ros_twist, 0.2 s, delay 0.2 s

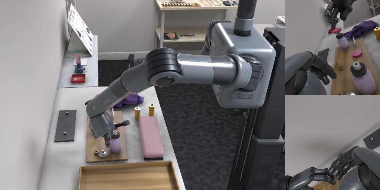R 511 -75 251, -6 98 -17, 92 -1 -39, 53, tips 17 12 123, 27 82 124, 6 81 125, -13 41 67. L 561 72 140, -9 -21 -97, -45 88 -15, 52, tips 17 -12 123, 27 -81 125, 6 -81 124, -13 -40 67. Base. Camera 438 1154 1002, -2 -86 -51, -100 1 2

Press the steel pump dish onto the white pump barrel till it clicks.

right_twist: {linear: {x: -0.003, y: -0.001, z: 0.003}, angular: {x: 0.15, y: 0.09, z: -0.06}}
right_gripper: {position: 0.053}
right_thumb: {thumb_x: 0.000, thumb_y: 0.000, thumb_z: 0.000}
right_index: {index_x: 0.000, index_y: 0.000, index_z: 0.000}
right_middle: {middle_x: 0.000, middle_y: 0.000, middle_z: 0.000}
right_ring: {ring_x: 0.000, ring_y: 0.000, ring_z: 0.000}
left_twist: {linear: {x: 0.030, y: -0.080, z: -0.118}, angular: {x: 0.29, y: -0.17, z: -0.44}}
left_gripper: {position: 0.052}
left_thumb: {thumb_x: 0.000, thumb_y: 0.000, thumb_z: 0.000}
left_index: {index_x: 0.000, index_y: 0.000, index_z: 0.000}
left_middle: {middle_x: 0.000, middle_y: 0.000, middle_z: 0.000}
left_ring: {ring_x: 0.000, ring_y: 0.000, ring_z: 0.000}
cmd_vel: {linear: {x: 0.000, y: 0.000}, angular: {z: 0.00}}
